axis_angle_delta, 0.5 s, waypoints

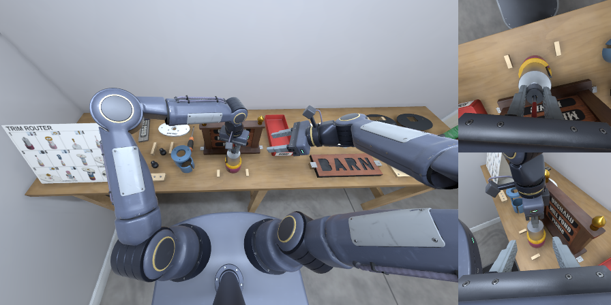R 371 -183 288, 33 71 -62, 91 -42 0, 60. L 434 -48 163, 0 -1 -100, 36 93 -1, 26. Base. Head -3 56. Camera 42 -5 729, 55 -3 -83, -6 -100 0

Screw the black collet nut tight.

right position: 0.0 0.0 0.0; rotation: -0.97 0.18 -0.18 0.1
left position: 0.0 0.0 -0.2; rotation: 0.00 0.00 -1.00 60.5; gripper: 0.0
base: 0.0 0.0 0.0
